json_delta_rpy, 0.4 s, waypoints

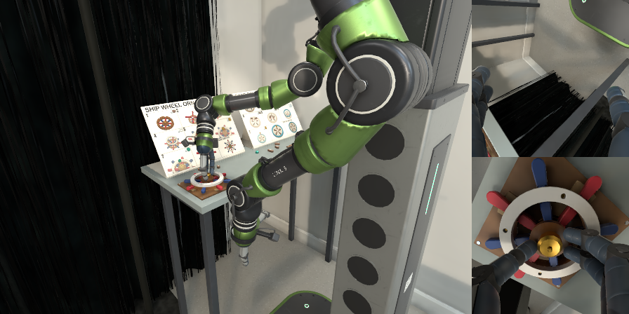R 448 103 845, 1 1 -100, 66 -75 1, 29, tips 0 -23 145, 12 23 146, -12 22 146. L 177 138 738, 34 -60 -72, -17 71 -68, 126, tips 0 75 145, 12 -74 147, -12 -74 147. Base. Camera -269 586 1225, 71 -61 -35, -67 -74 -4

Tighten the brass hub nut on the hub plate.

{"right": {"position": {"x": -0.8, "y": 0.3, "z": 0.9}, "rotation": {"roll": -0.2, "pitch": 0.5, "yaw": 58.2}, "grip": 0.22, "index": {"index_x": 0.0, "index_y": -0.8, "index_z": -0.1}, "middle": {"middle_x": 0.0, "middle_y": -0.8, "middle_z": -0.1}}, "left": {"position": {"x": -0.2, "y": 0.4, "z": 0.0}}, "base": {"forward": 0.4, "left": -0.2, "turn_left": 0.0}}
